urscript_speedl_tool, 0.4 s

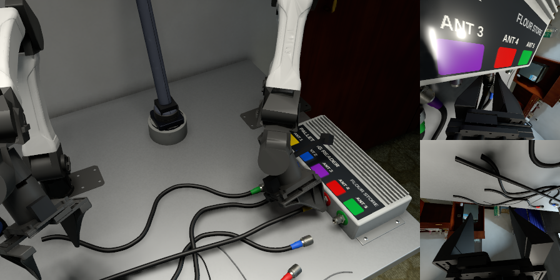R -254 620 346, 46 79 -41, 57 9 82, 75. L 236 715 524, 39 80 -45, 37 -59 -72, 24. Camera 747, 0 70 71, 100 0 0

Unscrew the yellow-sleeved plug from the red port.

speedl(in_tool([0.000, 0.000, 0.000, 0.00, 0.00, 0.00]), a=5) # right
rq_move(0) # right
speedl(in_tool([-0.002, -0.011, 0.006, -0.08, -0.02, -0.01]), a=5) # left
rq_move(175) # left
